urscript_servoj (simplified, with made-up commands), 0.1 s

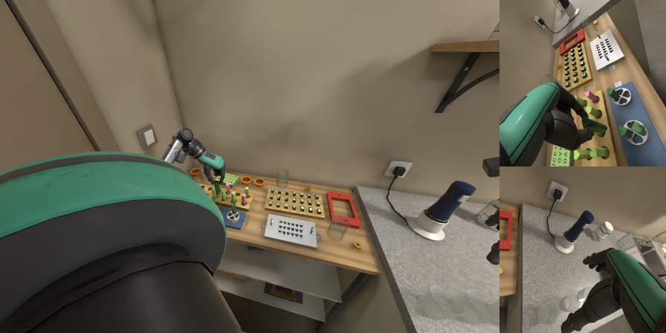R joints 83 36 -75 96 -126 81 -122, 562 -92 300, 0 0 -100, 100 0 0, 96, tips 15 -12 123, 21 106 124, 4 106 125, -13 107 122, -28 104 102. L joints -14 45 50 87 77 -98 -69, 292 578 161, 0 1 -100, -77 63 1, 7, tips 15 -30 124, 16 -59 125, 7 -44 67, -10 -41 59, -21 -40 54. Torso joints 414. Base. Head 51 34. Camera 59 69 611, 52 64 -57, 78 -63 -1
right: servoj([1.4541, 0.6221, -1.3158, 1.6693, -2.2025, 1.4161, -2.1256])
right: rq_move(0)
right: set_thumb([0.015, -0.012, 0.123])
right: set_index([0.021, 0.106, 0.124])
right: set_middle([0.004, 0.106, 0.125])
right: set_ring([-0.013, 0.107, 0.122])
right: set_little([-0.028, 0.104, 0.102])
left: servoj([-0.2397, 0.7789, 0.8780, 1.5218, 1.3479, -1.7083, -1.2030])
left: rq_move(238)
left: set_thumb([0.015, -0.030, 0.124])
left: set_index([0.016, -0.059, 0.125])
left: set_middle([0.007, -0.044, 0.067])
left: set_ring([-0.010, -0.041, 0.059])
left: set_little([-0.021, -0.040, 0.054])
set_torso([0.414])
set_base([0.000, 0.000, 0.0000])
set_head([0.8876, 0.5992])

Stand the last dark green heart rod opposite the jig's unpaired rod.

right: servoj([1.4523, 0.6235, -1.3166, 1.6712, -2.2038, 1.4146, -2.1242])
left: servoj([-0.3198, 0.8508, 0.7774, 1.5685, 1.5195, -1.7668, -1.3836])
left: rq_move(255)
left: set_thumb([0.015, -0.037, 0.123])
left: set_index([0.017, -0.053, 0.123])
set_torso([0.415])
set_base([0.000, 0.000, 0.0001])
set_head([0.8862, 0.5995])
